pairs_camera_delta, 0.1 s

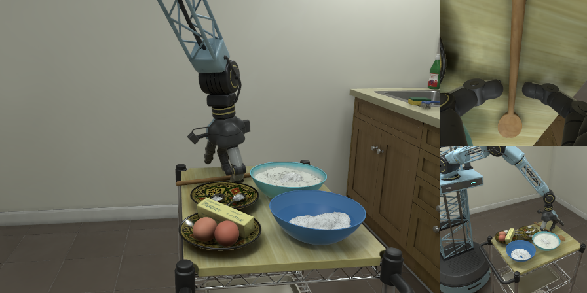R 32 85 1101, 12 93 35, -30 -31 90, 25, tips 0 -27 158, 30 126 156, 0 22 160, -30 126 156. Camera 392, 0 -96 -28

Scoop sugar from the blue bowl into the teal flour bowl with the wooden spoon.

position x=+0 y=+0 z=+0 grip=+1 thumb thumb_x=+0 thumb_y=+1 thumb_z=+0 index index_x=+0 index_y=+0 index_z=+0 middle middle_x=+0 middle_y=+1 middle_z=+0 ring ring_x=+0 ring_y=+0 ring_z=+0
